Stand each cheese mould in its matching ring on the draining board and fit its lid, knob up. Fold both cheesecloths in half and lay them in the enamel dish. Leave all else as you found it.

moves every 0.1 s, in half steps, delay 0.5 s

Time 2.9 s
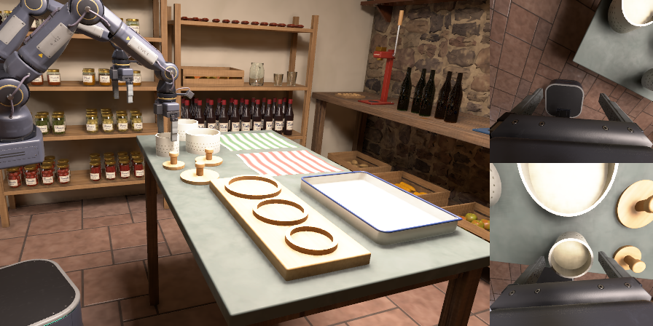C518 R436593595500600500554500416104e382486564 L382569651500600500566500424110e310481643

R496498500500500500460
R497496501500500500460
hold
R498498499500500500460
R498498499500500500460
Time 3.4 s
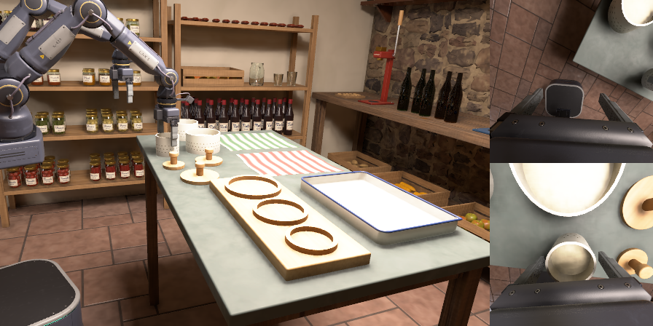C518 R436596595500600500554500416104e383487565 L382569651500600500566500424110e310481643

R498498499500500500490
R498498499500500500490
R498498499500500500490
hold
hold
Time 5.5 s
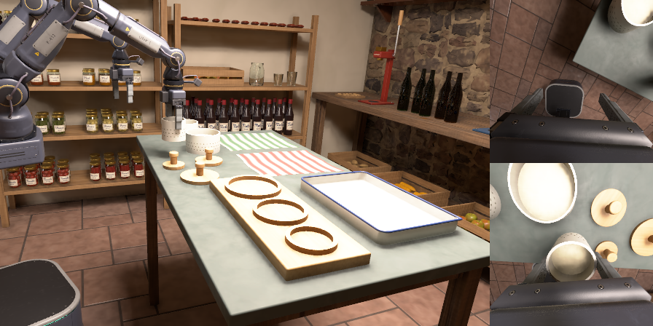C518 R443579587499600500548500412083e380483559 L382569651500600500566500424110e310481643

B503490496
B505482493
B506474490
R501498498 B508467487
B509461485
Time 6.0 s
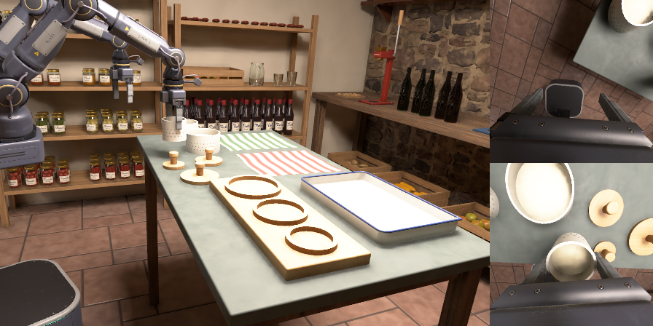C518 R443579586501600500547500412083e379483559 L382569651500600500566500424110e310481643

B511455482
B512450480
B513444478
B514439476
B515436474
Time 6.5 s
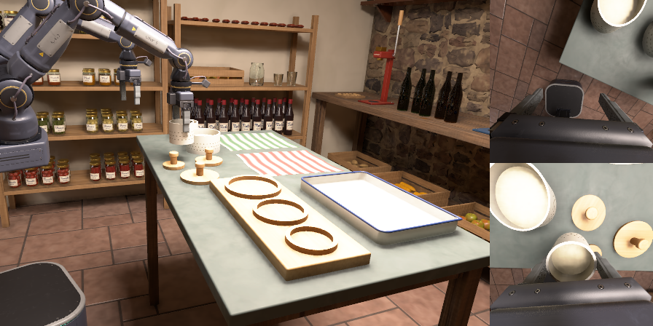C518 R452579575501600500544499410083e388483549 L394569642500600500563500423110e321481635

B515433473
B516431473
B516431473
B516431472
R495494502500500500500 B516429472
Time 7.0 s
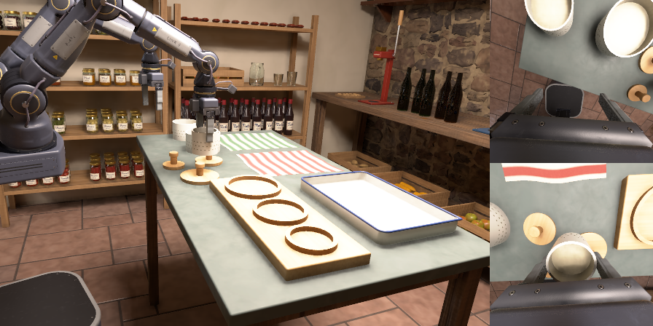C518 R475579544501600500537500407083e409483523 L421569615500600500557500418110e348481614

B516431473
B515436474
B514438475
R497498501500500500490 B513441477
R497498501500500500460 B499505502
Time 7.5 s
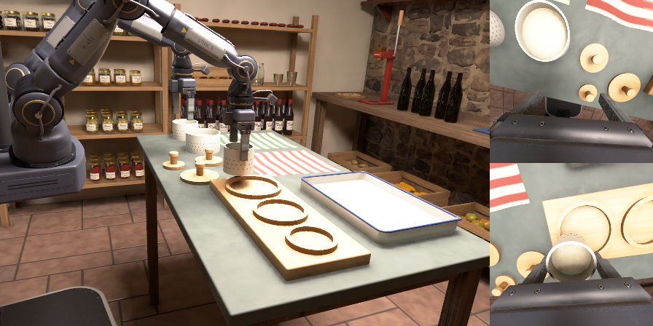C518 R501579501500600500527500404083e432483487 L455569577500600500548500412110e382481584

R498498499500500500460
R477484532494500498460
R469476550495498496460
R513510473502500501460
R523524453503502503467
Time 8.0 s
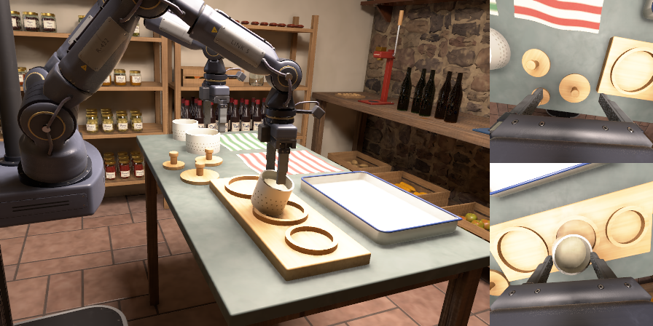C518 R521579458500600500518500402073e451483450 L482569538500600500540500408110e410481552

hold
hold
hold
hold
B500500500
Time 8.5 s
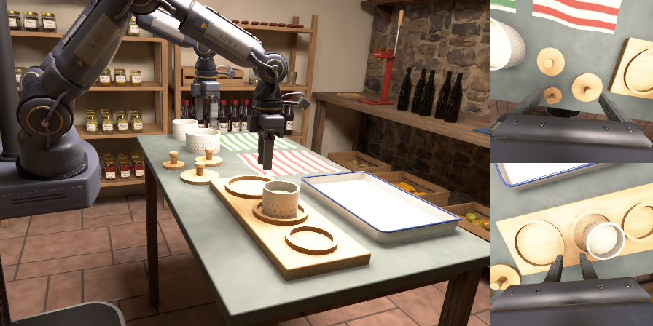C518 R514576474501600499521499402032e446482460 L473568553501600498542498409110e403481561

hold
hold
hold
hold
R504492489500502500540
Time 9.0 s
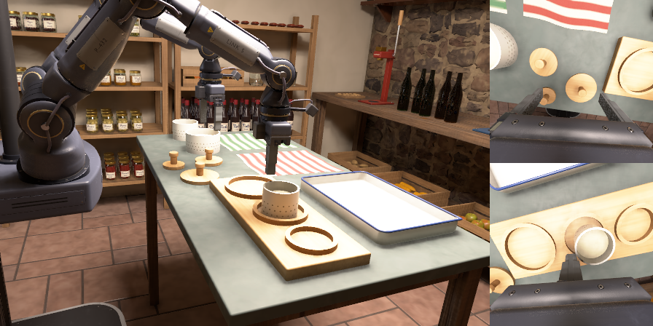C518 R517578468500600500520500402000e448483458 L477569547500600500542500409110e404481559

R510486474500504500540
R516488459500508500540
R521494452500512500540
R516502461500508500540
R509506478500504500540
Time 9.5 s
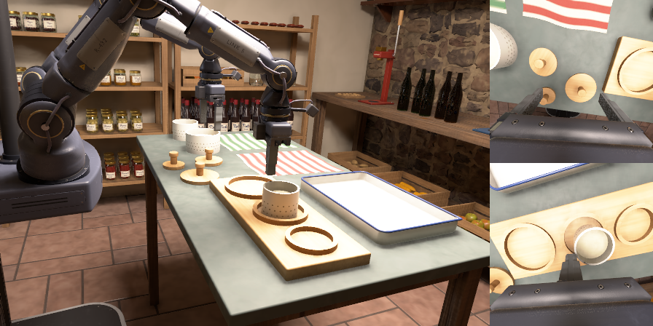C518 R517578467500600500520500402000e448483458 L477569546500600500541500409110e404481559

R502504490500502500540
R499500497501500498540
R497498501499500497540
R497498501498500499533
hold
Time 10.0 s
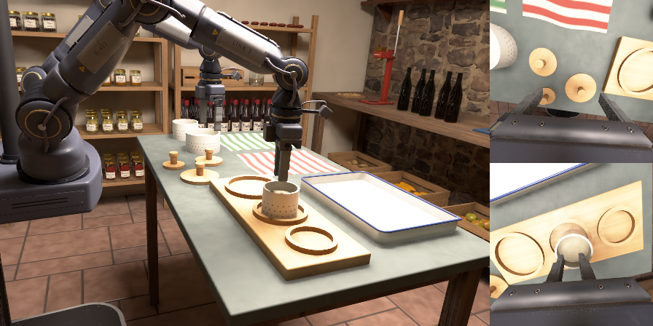C518 R521577457500600500513500401028e450485456 L477569546500600500541500409110e404481559

R497498501
R497500501
R497512501
R497526501
R497536501
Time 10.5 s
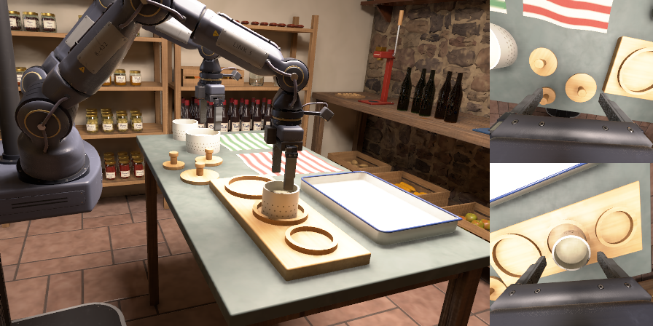C518 R522578456500600500512500401100e450486455 L476569547500600500541500409110e404481559

R496540500
R496534500
R497522501
R497510503
hold
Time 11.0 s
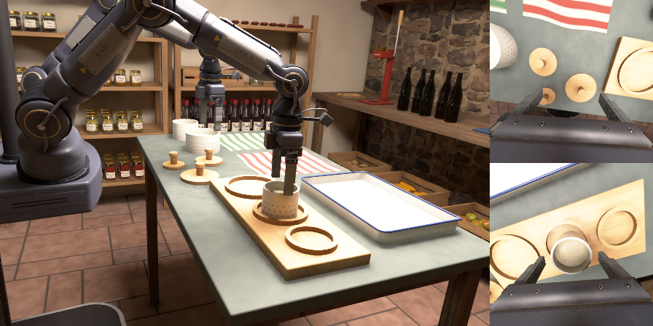C518 R522581456500600500512500401104e452487455 L476569546500600500541500409110e404481559

hold
R498496499500500500460
R498498499500500500460
R497498501500500500460
R497498501500500500460
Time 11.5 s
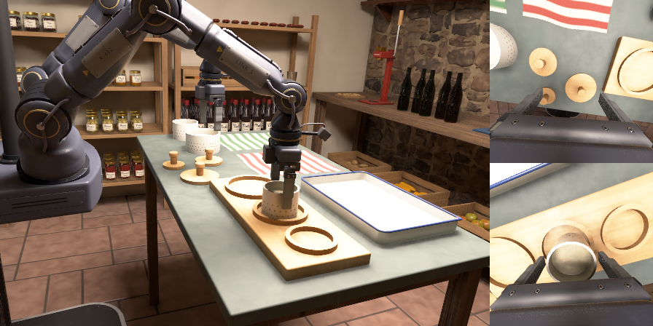C518 R522589456500600500512500401104e454490456 L476569546500600500541500409110e404481559

R497498501500500500460
R497498501500500500490
R497498501500500500490
R497498501500500500490
hold
hold
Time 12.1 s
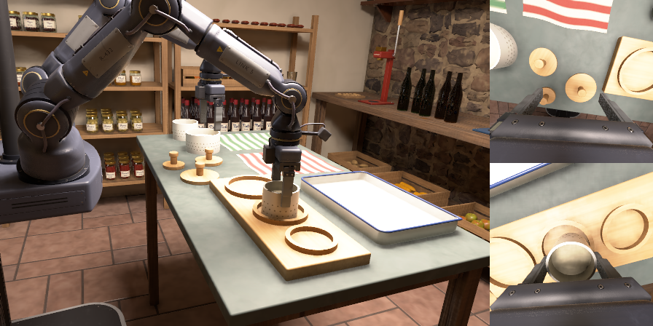C518 R522589456500600500512500401084e454490456 L476569546500600500541500409110e404481559

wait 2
R498478499
R500458496
R509448478501500498500
R518448454
R534460419
R545478397
R542500400
R533510416
R520516450
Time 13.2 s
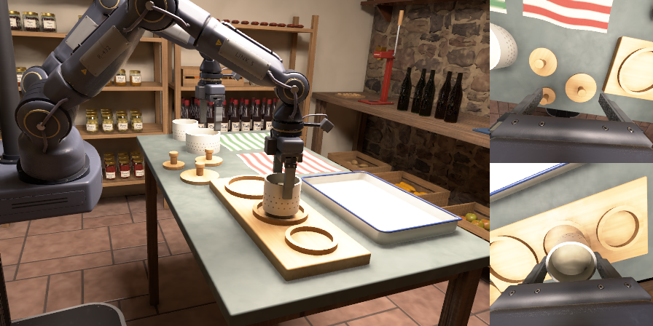C518 R523583454500600500512500401083e453488455 L476569547500600500541500409110e404481559

R510516474
R501510492
R498500499
hold
hold
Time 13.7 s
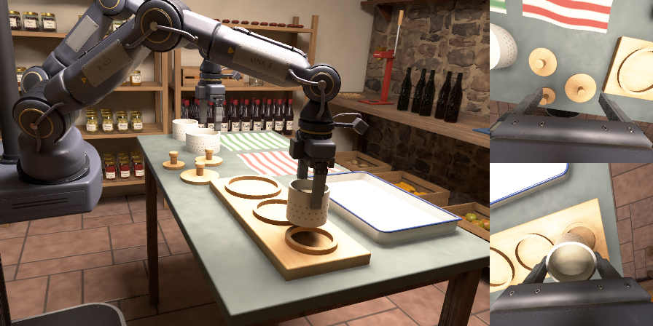C518 R533579430500600501512501401083e459499446 L477569546500600500541500409110e404481559

R497506501
R497514501
R497516501
R497512501498500499500
R496516500
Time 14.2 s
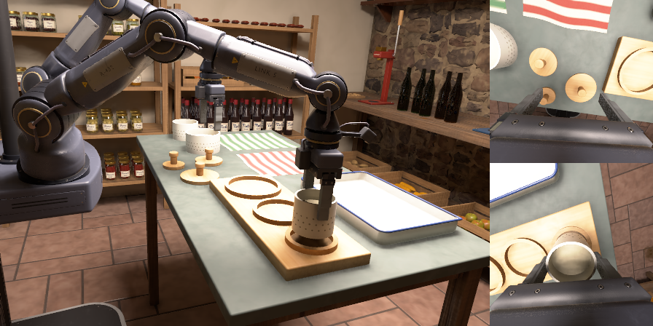C518 R535582426500600500512500401083e461503444 L476569547500600500541500409110e404481559

R497520501500500500515
R497514501
hold
hold
hold
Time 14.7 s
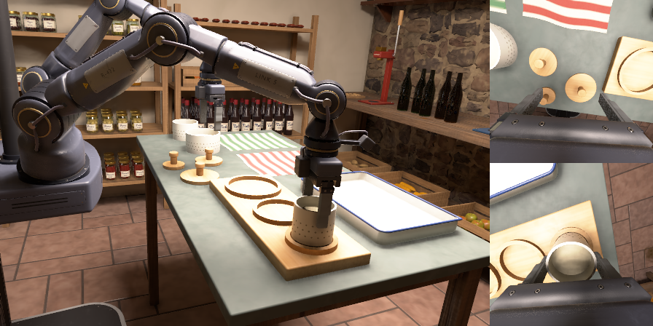C518 R535586426500600500512500401083e462504444 L477569546500600500541500409110e404481559

hold
hold
hold
R496484500 L495502517
R495466502 L495506541
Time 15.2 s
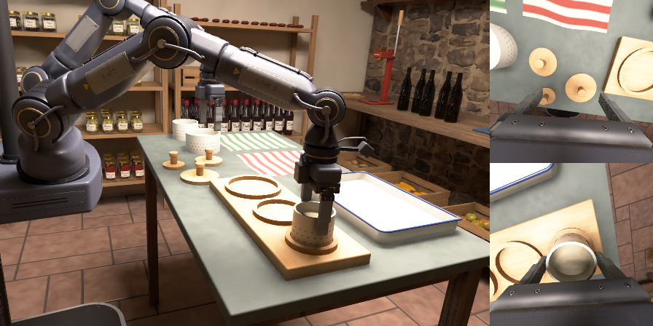C518 R535589426500600500512500401093e462505444 L476569546500600500541500409110e404481559

R493440506 L491512576500502500500
R487424512 L487518603500506500500
R470426527 L487520615500506500500
R456438541 L485522623500506500460
R452460545 L487522620501506498460
R453476542 L489526614501506498460
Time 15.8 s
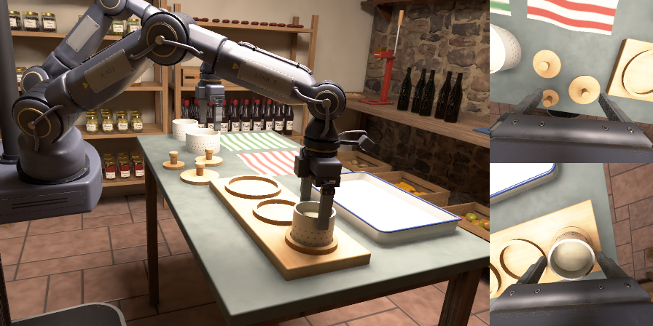C518 R535586426500600500512500401098e461504444 L476570550500600500541500409110e404481561

R467492530 L490530591500504500500
R480500518 L492534568500502500460
R488502508 L495528545500502500460
L496518522500502500460
L496510509501500498470
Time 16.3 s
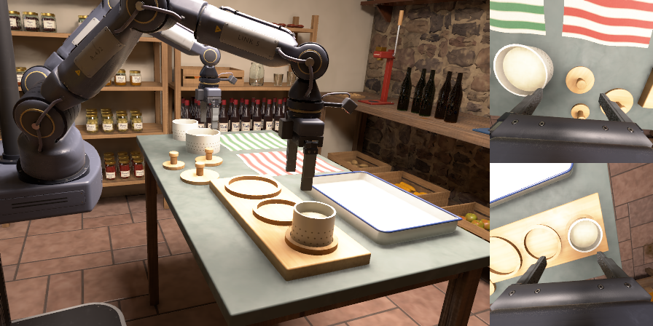C518 R527570434500600500512500401098e452490447 L474575581500600500536500407110e403483576

hold
hold
hold
hold
hold
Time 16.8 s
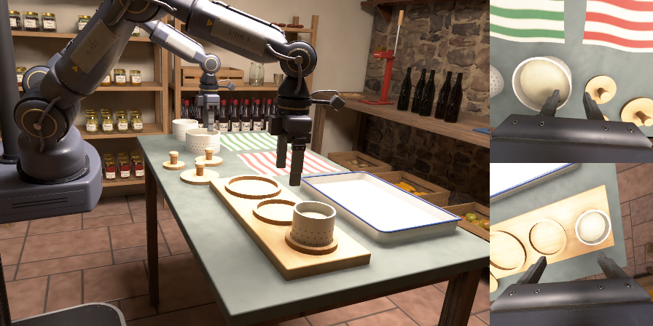C518 R522569439500600500512500401098e448485448 L473583597500600499534500406046e405487584

L496512499
L496528499
L497538501
L497540501
L497532501
L496524500
L497510501500500500500
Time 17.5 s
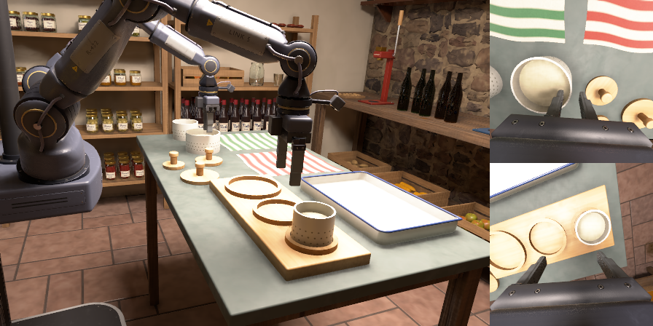C518 R522569439500600500512500401098e448485448 L472586598500600500534500406030e405487584

hold
hold
L497500501500500500470
hold
hold
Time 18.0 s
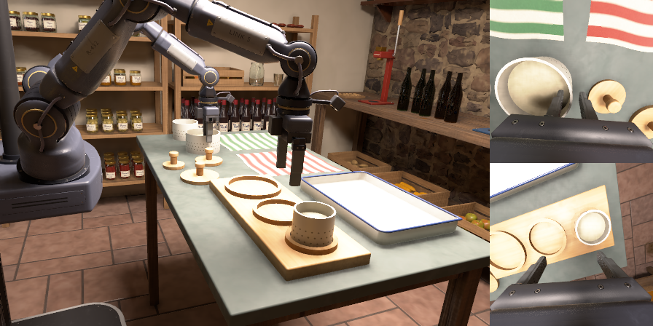C518 R522569439500600500512500401098e448485448 L472594598500600500534500406030e408491585

hold
hold
hold
hold
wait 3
L498480495
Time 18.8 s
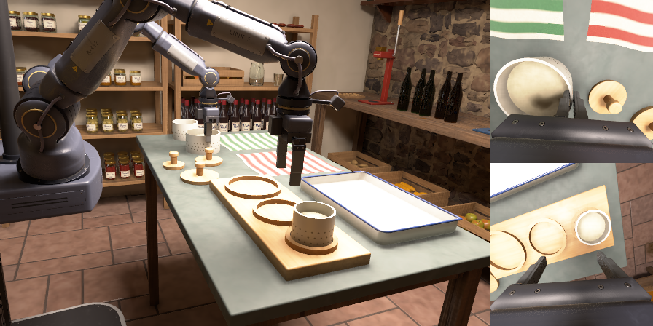C518 R522569439500600500512500401098e448485448 L472595598500600500534500406008e409492585

L499458487
L506432464503504499500
L511418435503508499500
L516424405502512501500
L518444389502514501500
L519468376503518499500
L520484368503522499500
L519494372502522501500
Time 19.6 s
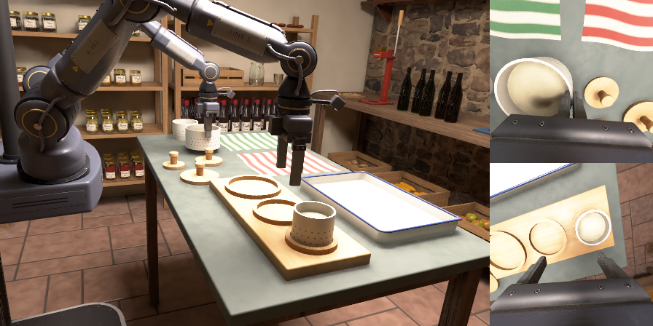C518 R522569439500600500512500401098e448485448 L473588594500600499533499406005e406488584

L521494371502522501500
L521494371503522499500
L520494374503520499500
L516498394503514499500
L511500414503510499500
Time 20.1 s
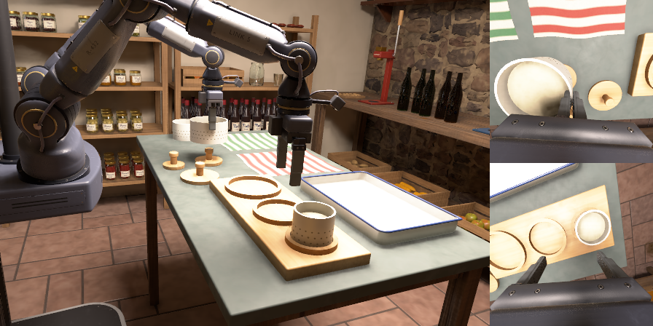C518 R522569439500600500512500401098e448485448 L478576563500600499519499402005e406484570

L507502445503506499500
L504502469
L501500487
hold
hold
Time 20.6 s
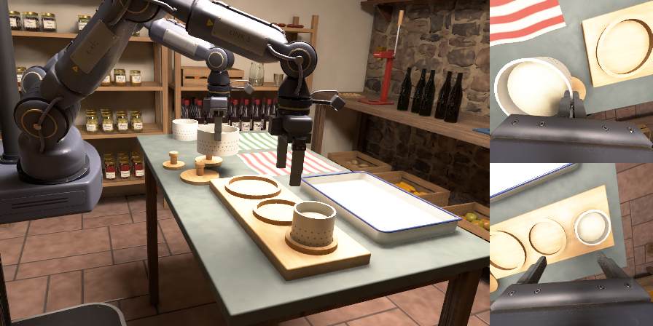C518 R522569439500600500512500401098e448485448 L484576529500600499501499400005e413490553

hold
L497494503504500500500
B500499500
B502492497
R497498501 B506478492
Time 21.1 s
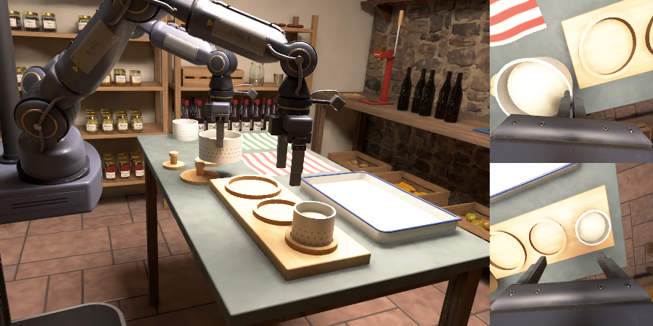C518 R522569439500600500512500401098e448485448 L485578520500600499498499400005e415493548

B510463487
B513452484
B514448482
B513448482
B511456484
B508468488
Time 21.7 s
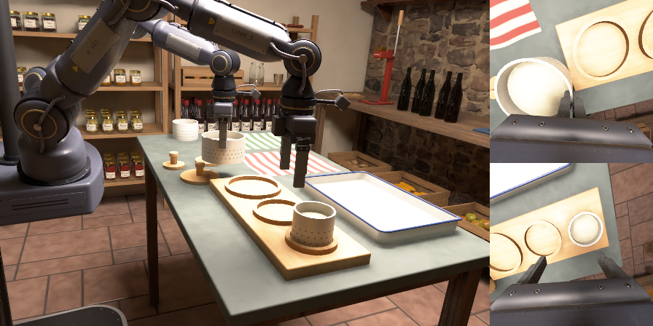C518 R524569432500600499511499401098e450485444 L489577515500600499497499400005e418493544

B505483494
hold
hold
hold
hold
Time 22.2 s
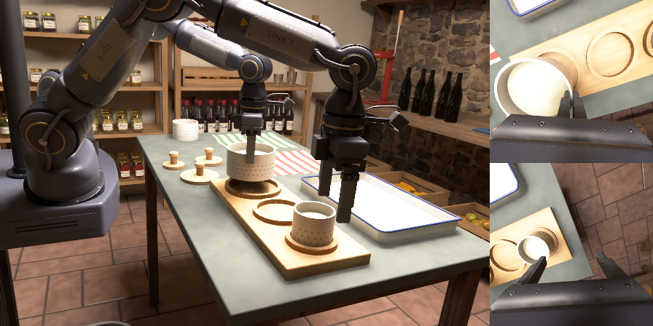C518 R537570399500600500504500400098e463485417 L506578483500600500490500400005e437493518

hold
hold
hold
L497496503
L497508503504500500500
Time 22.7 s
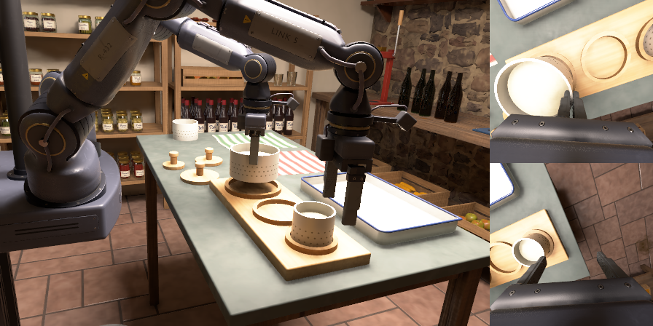C518 R537569397500600500504500400098e464485413 L507577482500600500490500401005e440493515

L496522505
L496532505
R497498501 L496532505
L497526503
L497520503501500498517
